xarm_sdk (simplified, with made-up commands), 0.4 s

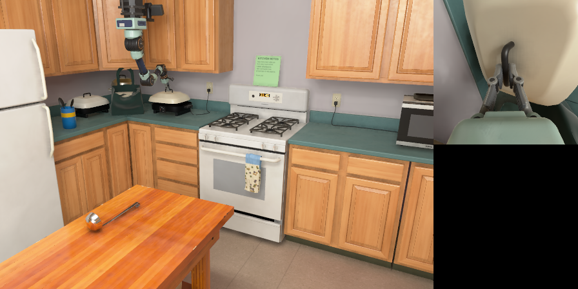R 570 104 1151, 44 0 -90, -90 0 -44, 11. Base. Camera -2192 -1902 1661, 84 45 -30, 47 -88 0
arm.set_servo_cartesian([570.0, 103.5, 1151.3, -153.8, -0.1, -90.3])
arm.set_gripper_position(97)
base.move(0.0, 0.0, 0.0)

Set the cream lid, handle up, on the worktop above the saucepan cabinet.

arm.set_servo_cartesian([548.1, 104.3, 1156.3, -153.8, -0.1, -90.2])
arm.set_gripper_position(1)
base.move(0.0, 0.2, 0.0)
